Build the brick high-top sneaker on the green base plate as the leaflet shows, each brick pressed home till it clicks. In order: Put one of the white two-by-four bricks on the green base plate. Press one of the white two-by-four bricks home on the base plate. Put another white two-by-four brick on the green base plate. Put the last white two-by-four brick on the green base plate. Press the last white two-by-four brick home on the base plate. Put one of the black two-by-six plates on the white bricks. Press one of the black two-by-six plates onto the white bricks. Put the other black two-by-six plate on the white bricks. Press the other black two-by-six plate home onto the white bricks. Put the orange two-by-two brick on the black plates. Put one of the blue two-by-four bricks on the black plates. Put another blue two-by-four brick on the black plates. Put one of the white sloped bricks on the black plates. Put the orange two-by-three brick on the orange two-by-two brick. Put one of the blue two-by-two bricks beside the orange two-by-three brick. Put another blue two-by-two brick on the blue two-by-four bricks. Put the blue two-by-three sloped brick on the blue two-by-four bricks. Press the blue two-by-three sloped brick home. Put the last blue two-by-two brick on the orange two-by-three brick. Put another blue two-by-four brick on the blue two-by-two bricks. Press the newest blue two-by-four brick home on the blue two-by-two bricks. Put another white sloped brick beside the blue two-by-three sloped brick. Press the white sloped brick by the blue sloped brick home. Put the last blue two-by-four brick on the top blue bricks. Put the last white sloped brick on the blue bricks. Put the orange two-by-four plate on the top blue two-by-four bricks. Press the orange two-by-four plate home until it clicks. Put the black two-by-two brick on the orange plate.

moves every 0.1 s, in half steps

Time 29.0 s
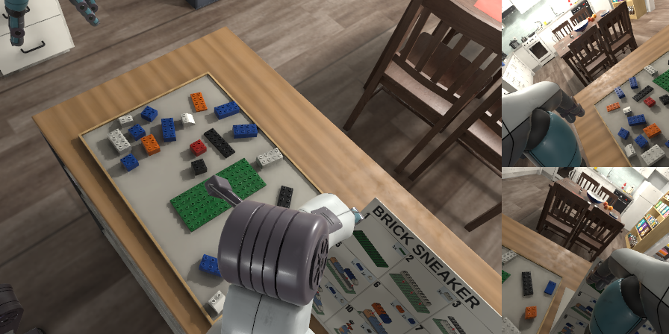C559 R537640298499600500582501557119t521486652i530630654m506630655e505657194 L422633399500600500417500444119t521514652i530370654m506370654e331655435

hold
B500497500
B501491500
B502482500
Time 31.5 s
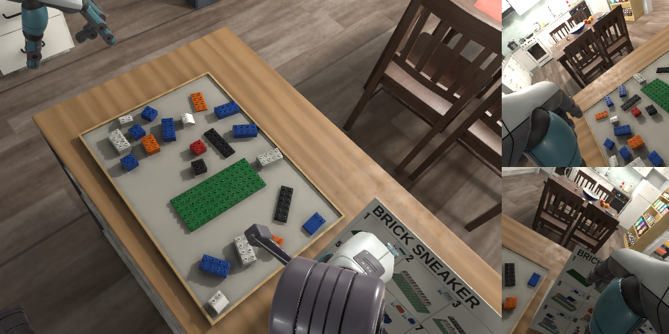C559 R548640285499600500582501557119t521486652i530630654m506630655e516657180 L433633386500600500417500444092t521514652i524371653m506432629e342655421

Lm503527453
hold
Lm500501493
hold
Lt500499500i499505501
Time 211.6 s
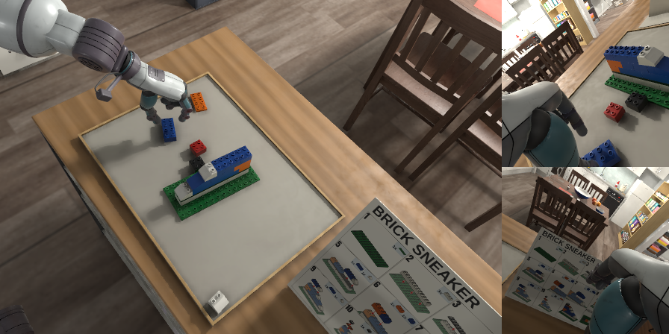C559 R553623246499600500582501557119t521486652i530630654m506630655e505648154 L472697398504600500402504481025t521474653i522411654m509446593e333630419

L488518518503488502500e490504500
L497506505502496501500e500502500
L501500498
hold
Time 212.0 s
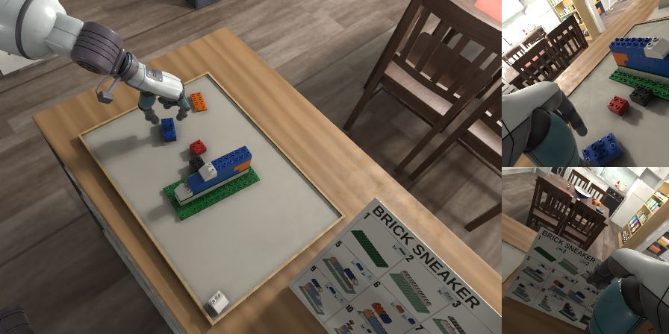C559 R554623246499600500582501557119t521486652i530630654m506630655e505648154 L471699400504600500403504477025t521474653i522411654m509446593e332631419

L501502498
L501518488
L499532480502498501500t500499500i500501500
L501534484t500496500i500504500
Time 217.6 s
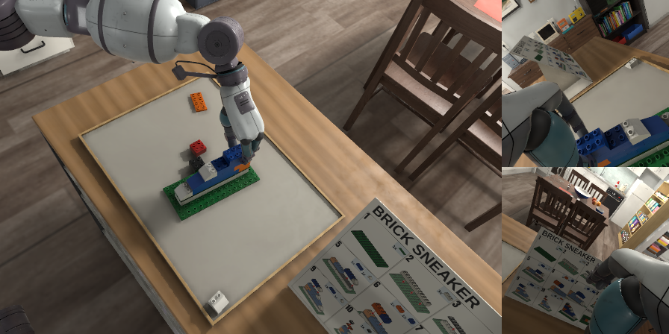C559 R554623246499600500582501557119t521486652i530630654m506630655e505648154 L516684368502600497443504582015t520466653i523418655m509444578e392635409

L500500500t501500500i500499500
L500490500
L500470500t500505500i499496500m500500501
L499452497500498500500t500503500i500498500m500501504e501472496
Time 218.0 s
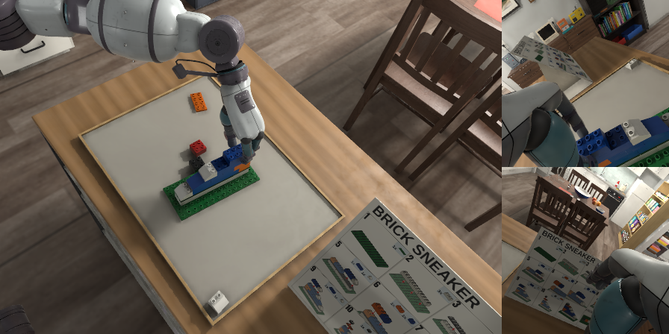C559 R554623246499600500582501557119t521486652i530630654m506630655e505648154 L516682368502600497443504582017t521468653i523416655m509444578e393635409

L499462484500490500500t500504500i500497500m500501505
L497484466500480500500i500499500m500500507
L492502441500462500500m500500507
L491504421500448500500m499500507e464442502
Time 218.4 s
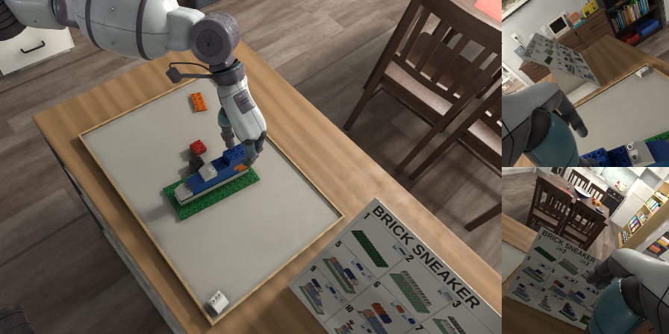C559 R554623246499600500582501557119t521486652i530630654m506630655e505648154 L515677361502600498430503572022t521471653i522413655m509445586e389628409

L489506417499444497500m499501506e473426494
L489508420499448497500e484422484
L490510423499452497500e498422474
L492514427498452499500m500500501e510418464
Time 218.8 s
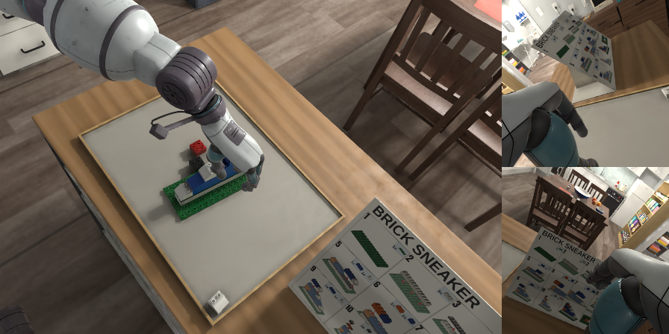C559 R553623246499600500582501557119t521486652i530630654m506630655e505648154 L513679344503600499408503540021t521471653i523413655m508446592e386612406

L491516431500454500500e516432465
L490516430501454498500e531472473
L490518426501452498500e546512483
L490526418500446500500e566538482
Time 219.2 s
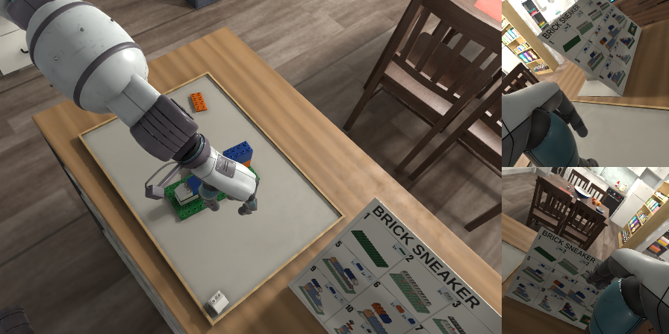C559 R553623246499600500582501557119t521486652i530630654m506630655e505648154 L510683329503600500400503506021t521471653i523413655m508446592e393605400

L492530412500442500500e587554472
L491538399500436500500e610536442
L489542388503430499500e625504409
L487546387503430499500e628492387
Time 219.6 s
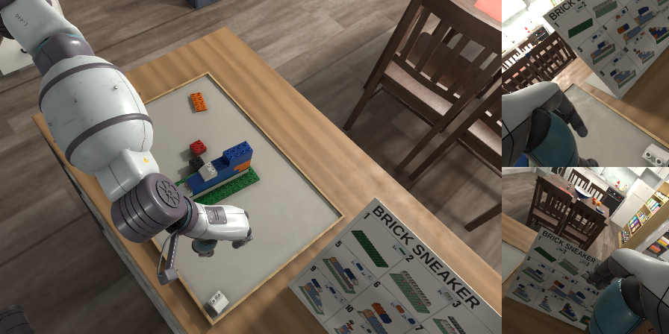C559 R554623247499600499582501557119t521486652i530630654m506630655e505647154 L508690309503600500408503460021t521471653i523413655m508446592e414612389

L488548397503434502500e621502379
L490540426503450502500e590508404
L494526452502468501500e558510433
L494512477502482501500e530504463
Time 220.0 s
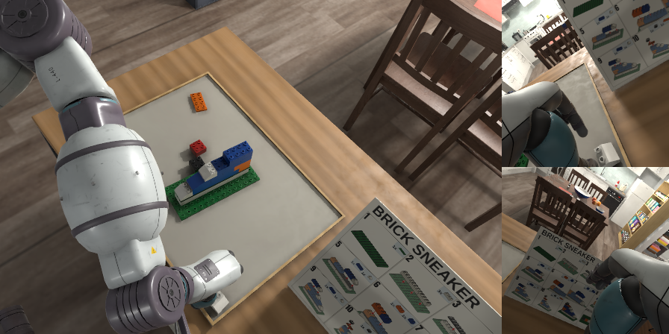C559 R554623246499600500582501557119t521486652i530630654m506630655e505648154 L507698292503600502429503430021t521471653i523413655m508446592e432613370

L497504491
hold
hold
L506506495
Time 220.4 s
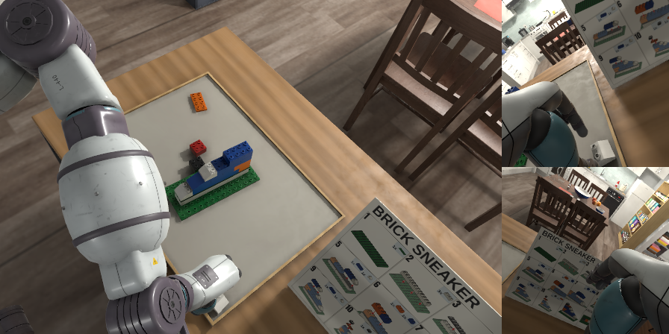C559 R554623246499600500582501557119t521486652i530630654m506630655e505647154 L506699291503600503431504428021t521471653i523413655m508446592e434613368

L512510489
L508518491
L504524498
L502526501
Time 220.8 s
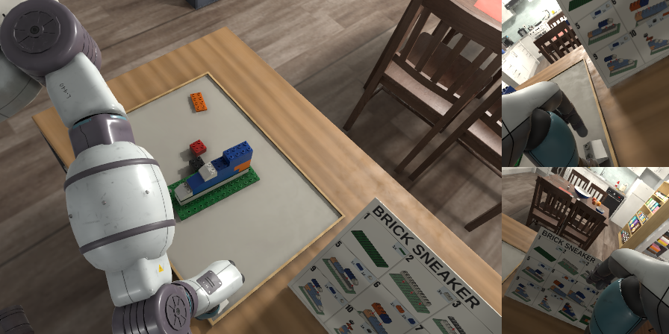C559 R554623246499600500582501557119t521486652i530630654m506630655e505647154 L508702290502600503431503428021t521471653i523413655m508446592e436616366

L501524503t501499500i500502500
L500516500t500496500i500505500e502500497
Le501500498
Lt500497500i500505500
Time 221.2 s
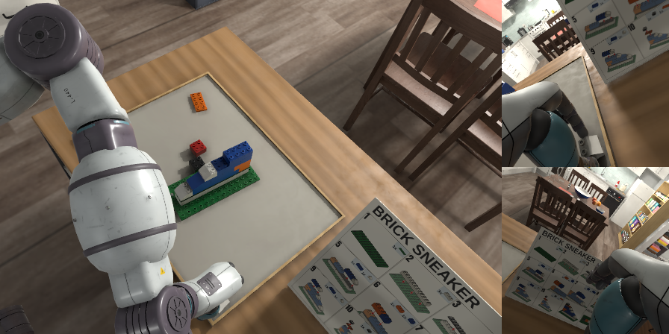C559 R554623246499600500582501557119t521486652i530630654m506630655e505648154 L508706290502600503431504428017t521468653i523416655m508446592e437617366

L500500500t500497500i500505500
Lt500501500i500503500
Lt501492499i501509498m500500499
Lt502482496i503517495m500500496
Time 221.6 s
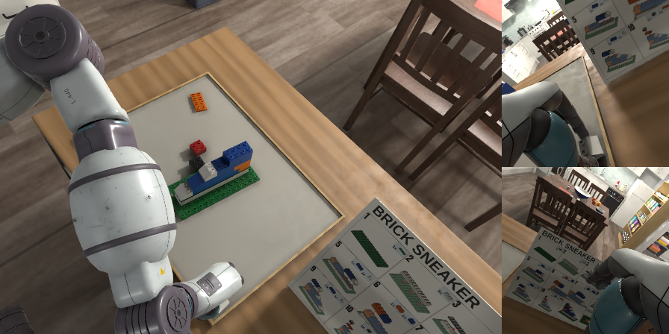C559 R554623246499600500582501557119t521486652i530630654m506630655e505648154 L508706290502600503431504428015t521468653i523419655m508446592e437617366

Lt503474492i504524491
L500498500m500500496
L500486500t503474492i504525491m500500496
L499474502500502500500i504525492m500500496
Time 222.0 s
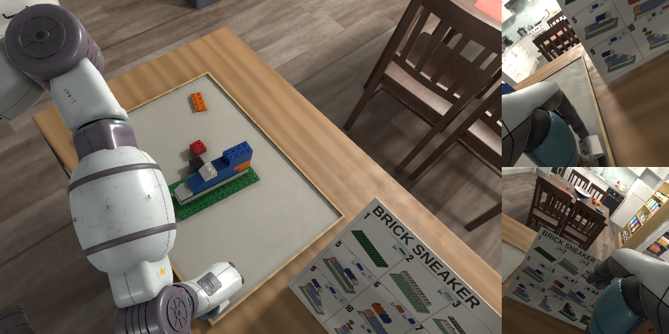C559 R554623246499600500582501557119t521486652i530630654m506630655e505648154 L508705290502600503431503428012t521466653i523421654m508446587e437617366

L498472513500510500500m500500496
L499474530500522500500m500500496e463480540
L498464559500540500500e431474572
L497452583500556500500m500500496e400482604
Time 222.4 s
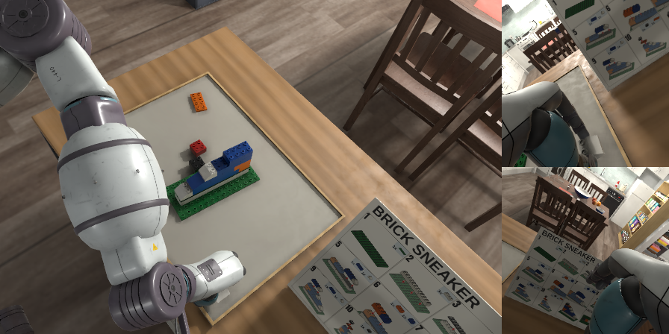C559 R554623246499600500582501557119t521486652i530630654m506630655e505648154 L508698296502600503420504440012t521466653i523421655m509446582e429613375

L496444599498566499500e373492622
L495446606497572501500e364506618
L497452600497570501500m500498499e372512599
L497458593498564499500e387504573
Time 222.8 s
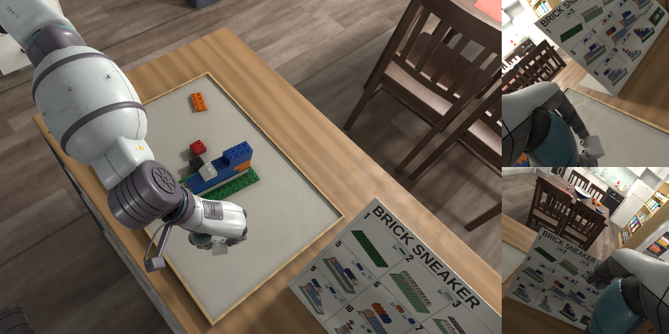C559 R553623246499600500582501557119t521486652i530630654m506630655e505648154 L507687316503600501401503486012t521466653i523421655m509445579e403612397

L498464584498560499500e407508555
L499470577497556501500e424524547
L500476575497552501500e441536540
L500480575497550501500e455546534
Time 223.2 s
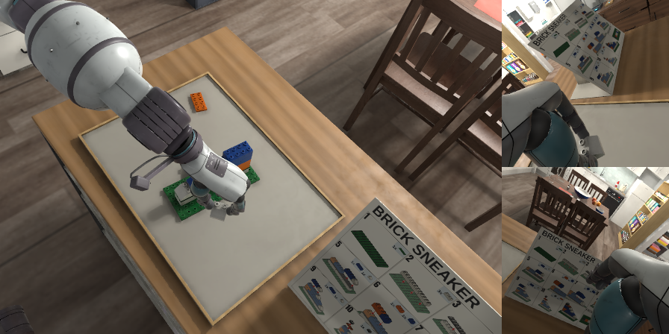C559 R554623246499600500582501557119t521486652i530630654m506630655e505648154 L506681333503600500404503527013t521466653i523421655m509444579e387616407

L498482574497550501500e469580535
Re502502504 L498486574497552501500e486608531
L499488579499556502500e500616522
L499488587499560502500
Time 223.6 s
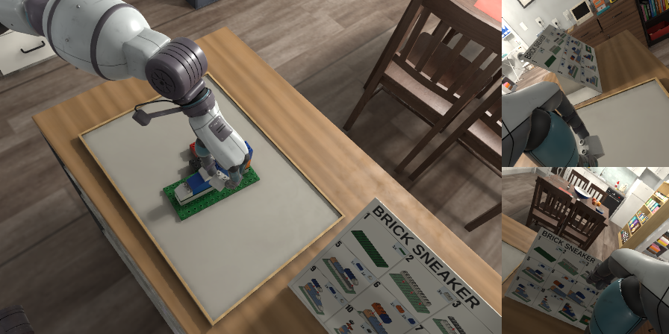C559 R554623246499600500582501557119t521486652i530630654m506630655e505648154 L506677349504600498421504561013t521466653i523421655m509444579e383635413

L497494575499554502500
L498496552499538502500
L501512527501522503500
L504532512
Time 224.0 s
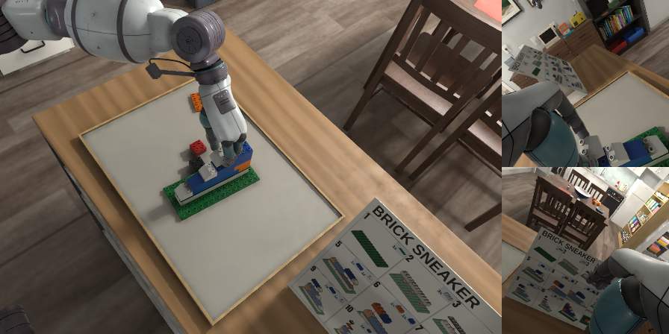C559 R554623246499600500582501557119t521486652i530630654m506630655e505648154 L506676361503600497442504582013t521466653i523421655m509444579e386643413

L505540503
L502532501e503508499
L500518500e500500500
L500506500
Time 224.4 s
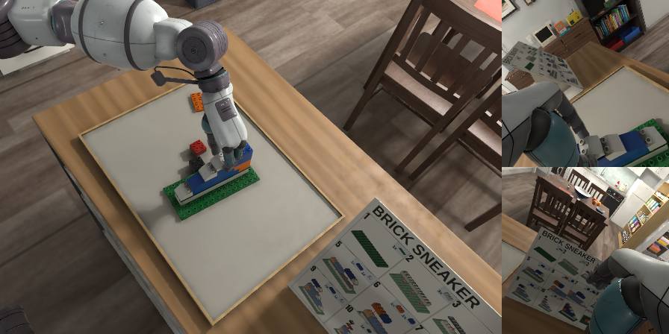C559 R554623246499600500582501557119t521486652i530630654m506630655e505648154 L506682361502600497443504582013t521466653i523420655m509444579e386645413

hold
hold
hold
L500502500
L500496500
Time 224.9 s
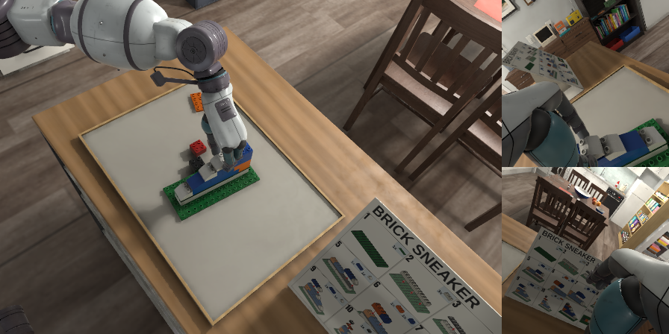C559 R553623246499600500582501557119t521486652i530630654m506630655e505648154 L506682361502600497443503582013t521466653i523420655m509444579e386645413

L503496502500498500500
L504496505
L502502504
L502506501500498500500
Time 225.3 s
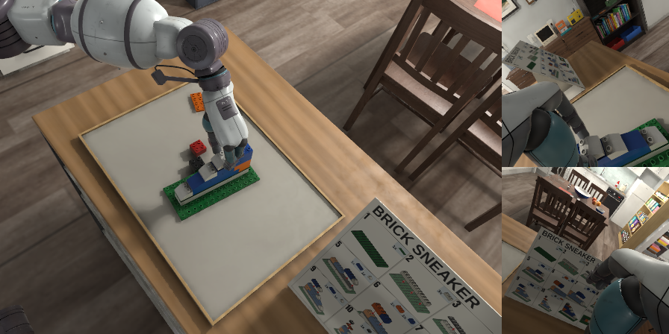C559 R554623246499600500582501557119t521486652i530630654m506630655e505648154 L507682362502600497442503582013t521466653i523420655m509444579e386645413

L501506498500496500500
L501502498500496500500
L500502500500502500500
L499504502500508500500
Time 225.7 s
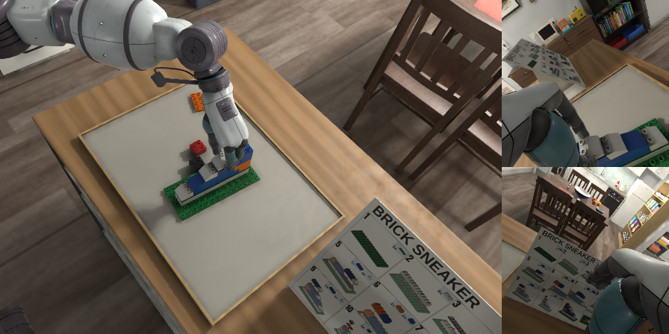C559 R553623246499600500582501557119t521486652i530630654m506630655e505648154 L507682362502600497441503581013t521466653i523420655m509444579e386645413

L499508502500504500500
L500514500500498500500
L500518500
L500524500
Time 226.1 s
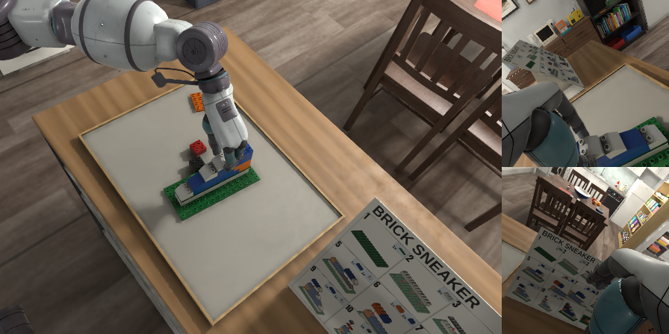C559 R553623246499600500582501557119t521486652i530630654m506630655e505648154 L507683362502600497442504581013t521466653i523420655m509444579e386646413

hold
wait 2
L500514500t502487497i502513496
L500510500t499500500i500501500
L502508501t500501500i500499500
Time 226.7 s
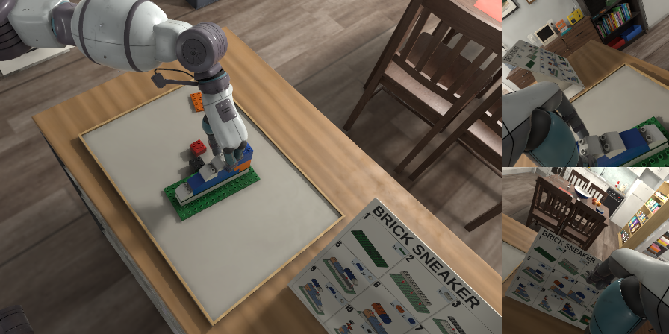C559 R553623246499600500582501557119t521486652i530630654m506630655e505648154 L507683362502600497442504581014t520466653i523420655m509444579e386647413

L502504501
L500500500t501500500i500499500
L500490500t500501500e500488500
L500468500t500505500i499496500m500500501e504478498
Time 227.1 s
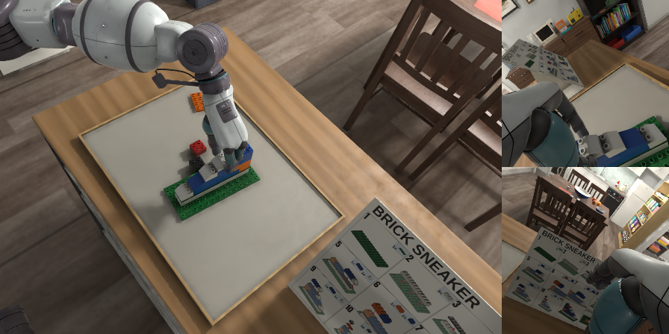C559 R554623246499600500582501557119t521486652i530630654m506630655e505648154 L507684362502600497442503581017t520468653i523418655m509444579e386646413

L500450500t501507500i499493499m500501506e501476498
L498462499t501505500m500502509e501482498
L500486500t501501500i500497500m500502509
Lm500500507
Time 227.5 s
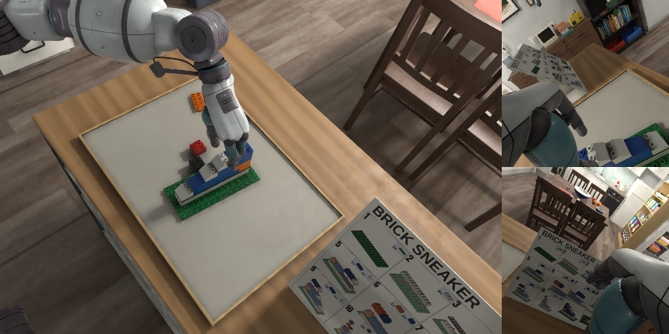C559 R554623246499600500582501557119t521486652i530630654m506630655e505648154 L507676362502600497442504582025t521474653i522411654m509446587e387642412

Lm500501504
Lt500499500m500500503
hold
Lt500501501i499498501
Lt500509502i499488502m500499501
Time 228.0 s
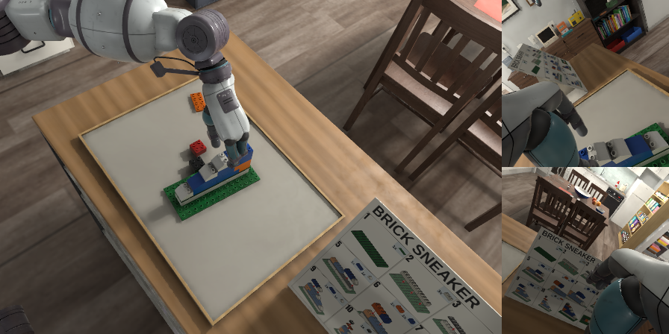C559 R554623246499600500582501557119t521486652i530630654m506630655e505648154 L507676362502600497442503581024t521473653i522411655m509446592e387642412

Lt500524502i499478501
Lt501531500i500468498
Lt500530497i500475497
Lt500520496i500482496
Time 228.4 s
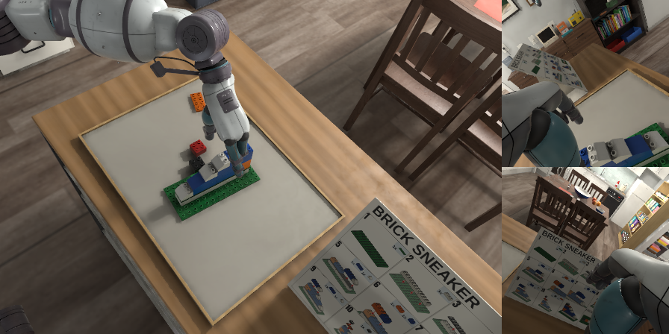C559 R554623246499600500582501557119t521486652i530630654m506630655e505648154 L507676362502600497442503581071t521503654i521378655m509446593e387642412

Li500492498
hold
Lt500502500
L498500503502498501500t500491502i500509502
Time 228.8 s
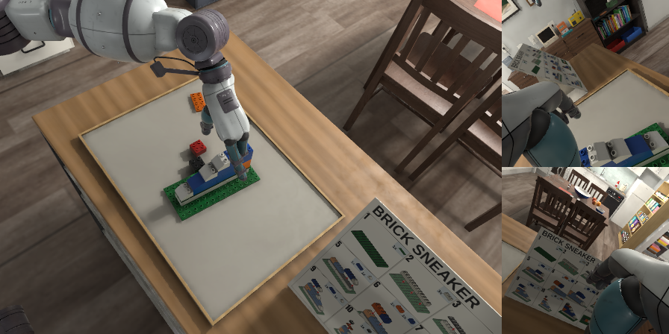C559 R554623246499600500582501557119t521486652i530630654m506630655e505648154 L507676362502600497442504581085t521514651i521370653m509446593e387642412

L494500515503490502500t500487502i500512502
L491500535505480503500t500485501
L482502562503464502500t500489500i500507500
L473504586502452501500t500490500i500508500e428488524
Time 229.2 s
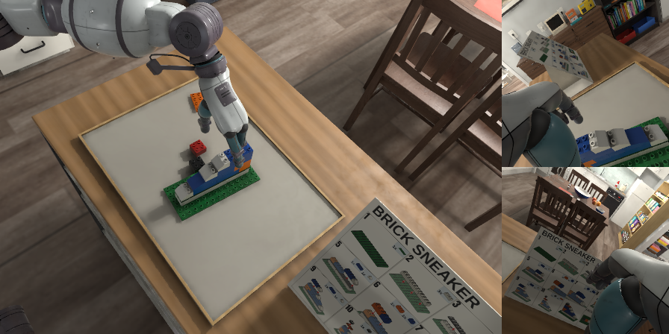C559 R554623246499600500582501557119t521486652i530630654m506630655e505648154 L505677369500600500430500572063t521498653i521383655m509446593e381641414

L468512599500446500500t500490500i500510500e418490524
L469524602500444500500t501491496i500511499e420494521
L470540601501444498500t501490489i500511493e423500517
L471550599501446498500t502490485i502510487e432506514
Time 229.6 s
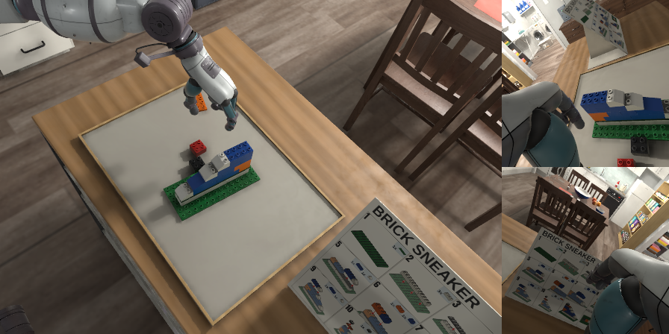C559 R553623246499600500582501557119t521486652i530630654m506630655e505648154 L498682390500600500408500538043t522485649i521398653m509446593e365640419

Re498496499 L471556596501446498500t502493487i503509483e439508511
L471558596500446500500t502495489i503508487e441510508
L471556596501448498500t501494494i501504493e452510506
L470558593503448499500t500496497i499498503e461510505
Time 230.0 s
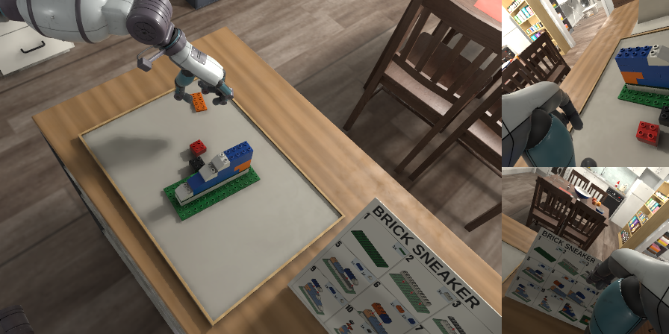C559 R554623246499600500582501557119t521486652i530630654m506630655e505647154 L492693411500600499400500499029t525476634i525409635m509446593e353641421

L475558587503452499500t500493498i500502502m500500498
L481548574503458499500t500501500i501503499m500500501
L484540552502470501500t500503502i500500499m500500501
L490526532503482499500t500497499i501505496m500500499
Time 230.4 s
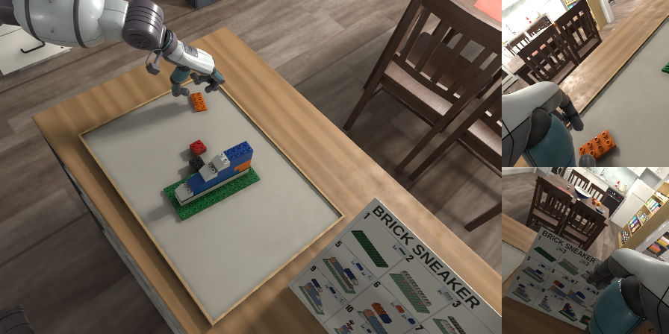C559 R554623246499600500582501557119t521486652i530630654m506630655e505648154 L487704427500600499405500469026t524474634i525410636m509446593e348644421

L497512515503492499500t500499500i500500499m499500500
Lt500499499i500501499m500501500
L501500498m500500501
hold
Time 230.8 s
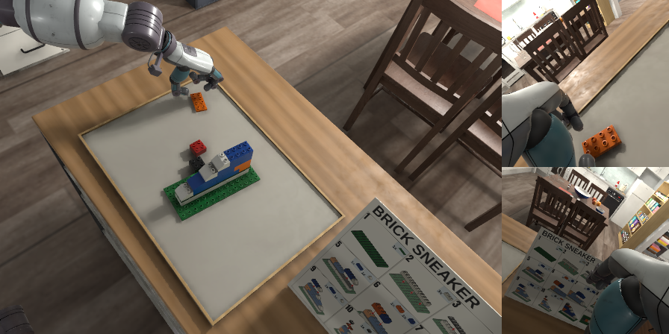C559 R554623246499600500582501557119t521486652i530630654m506630655e505648154 L487705428500600500406500466024t524473633i525411635m508446593e347645421

L503504495
L510518482
L513530475
L510532482e510504500
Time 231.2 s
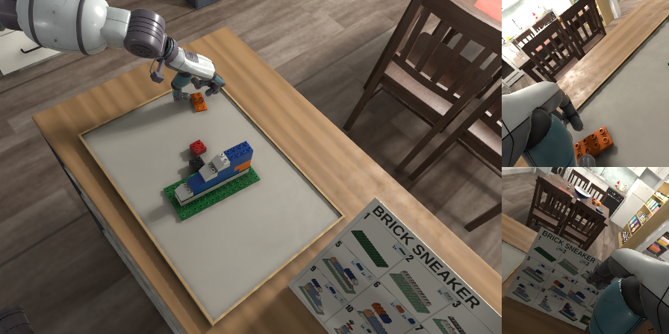C559 R554623246499600500582501557119t521486652i530630654m506630655e505648154 L489709425500600500406500466024t524473633i525411635m508446593e349646421

L505524493t500498500i500502500
L500512500t500495500i501505500
L500506500
Li501505500
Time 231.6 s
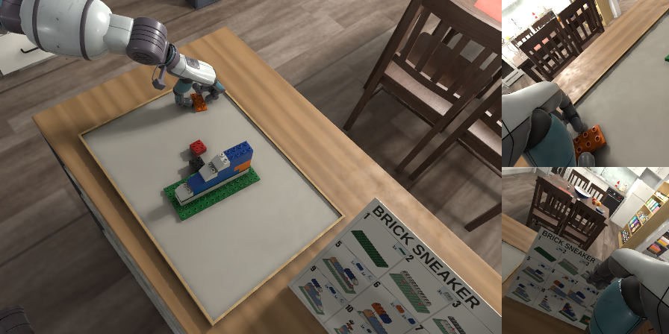C559 R554623246499600500582501557119t521486652i530630654m506630655e505648154 L489712425500600500406500466019t524469633i526415635m508446593e350647421

Lt500498500i500504500
Li500504500
Lt500498500i500504501
Lt500497500i501504501
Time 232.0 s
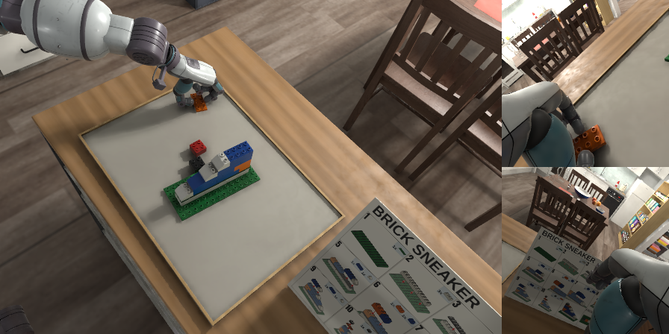C559 R554623246499600500582501557119t521486652i530630654m506630655e505648154 L489712425500600500406500466014t524467633i526419635m508446593e350647421

Lt500501500i500500501
Lt500498499i500502499m500500498
Lm500500496
L498502499t500496499i500503499
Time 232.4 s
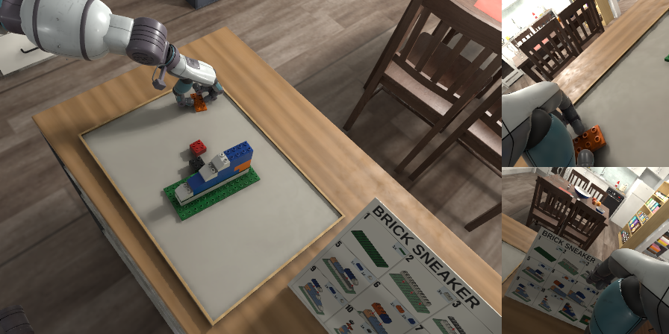C559 R554623246499600500582501557119t521486652i530630654m506630655e505648154 L489712425500600500406500466013t524466633i526420635m508445590e350647421

L500494500m500500496
L500488500i501504499
L500484500m500500498
L502482497500502500500t500496498i501505498m500500498
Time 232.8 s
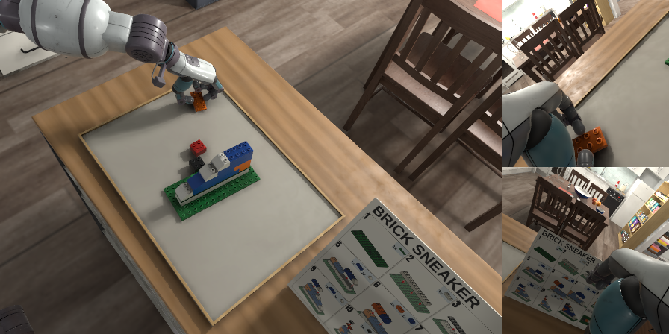C559 R554623246499600500582501557119t521486652i530630654m506630655e505648154 L489709425500600500406500466013t524466633i526420635m508445587e350646421

L506478487500510500500
L515472471500520500500t501494498i501506498m500500497
L526458448499534502500
L535446427499548502500t501493497i501507497m500500497e539482495
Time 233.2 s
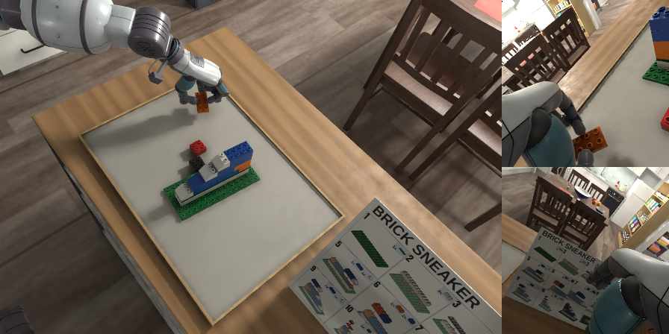C559 R553623246499600500582501557119t521486652i530630654m506630655e505648154 L493702416500600500401500485013t525466634i526420635m508445584e352645421

L543438413500558500500e551482493
L545438405498564499500t500492497i501508497m500499497e562490491
L549444400497566501500e569494487
L550450399497568501500t500491497i501509497m500499497e587498482
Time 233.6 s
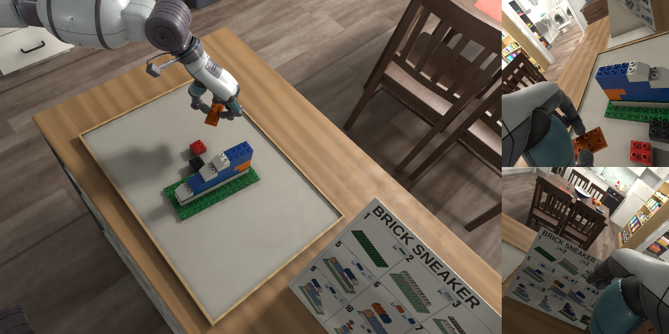C559 R554623246499600500582501557119t521486652i530630654m506630655e505648154 L503689396500600500405500531013t524466634i526420635m508444581e364642419

L551452397499570502500e599500476
L549462396499570502500e604504469
L549468400497566501500e603502464
L543482413497558501500
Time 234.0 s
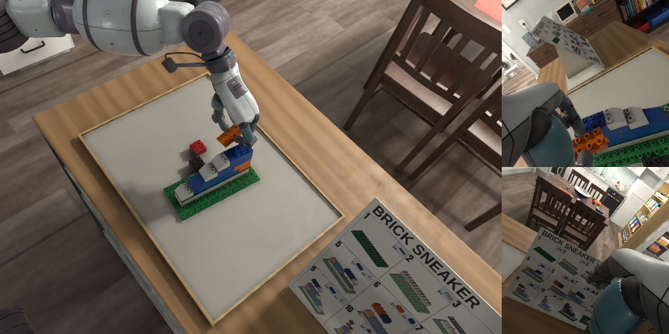C559 R554623246499600500582501557119t521486652i530630654m506630655e505647154 L513682375500600500432500573013t524466634i526420636m508444579e385642413

L531496437500542500500
L519504462500526500500
L507512483499512502500
L502516497
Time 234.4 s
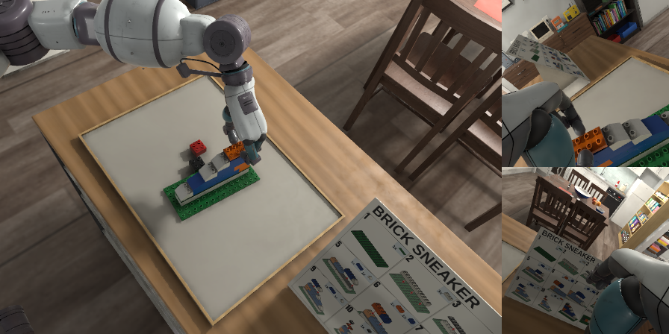C559 R554623246499600500582501557119t521486652i530630654m506630655e505648154 L516683368500600500445500584013t524466634i526420636m508444579e396644408

L500512500
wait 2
L500502500
L500496500
L500494500
